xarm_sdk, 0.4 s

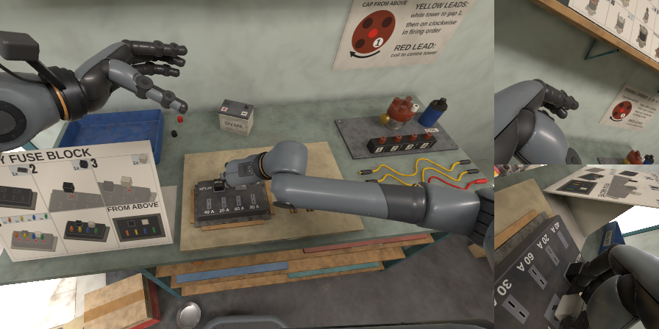R 500 5 96, 47 2 -88, -4 100 0, 22, tips 17 26 123, 25 64 125, 6 64 124, -14 42 57. L 462 94 452, 15 -90 -40, -99 -13 -9, 96, tips 17 13 122, 29 -106 123, 6 -107 125, -18 -107 121. Base. Head -2 53. Camera 124 -2 672, 60 -2 -80, -4 -100 0
right.set_servo_cartesian([500.4, 5.2, 96.1, -179.8, 27.8, -177.4])
right.set_gripper_position(191)
right.move_thumb(16.9, 26.1, 123.1)
right.move_index(25.0, 63.9, 124.8)
right.move_middle(5.6, 64.3, 124.3)
right.move_ring(-13.5, 42.4, 56.6)
left.set_servo_cartesian([462.0, 93.8, 452.0, -167.0, -65.5, -94.5])
left.set_gripper_position(850)
left.move_thumb(16.9, 12.7, 122.0)
left.move_index(29.1, -106.0, 123.5)
left.move_middle(5.6, -106.9, 124.6)
left.move_ring(-18.0, -107.0, 121.0)
base.move(0.0, 0.0, 0.0)
head.move(-2.1, 53.1)

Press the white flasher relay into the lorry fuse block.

right.set_servo_cartesian([500.1, 5.0, 91.8, -180.0, 27.9, -177.5])
right.set_gripper_position(59)
right.move_thumb(22.8, 61.3, 108.3)
right.move_index(23.1, 44.1, 117.8)
right.move_middle(5.6, 47.7, 117.3)
right.move_ring(-13.3, 41.6, 57.1)
left.set_servo_cartesian([461.7, 93.5, 452.0, -166.9, -65.4, -94.6])
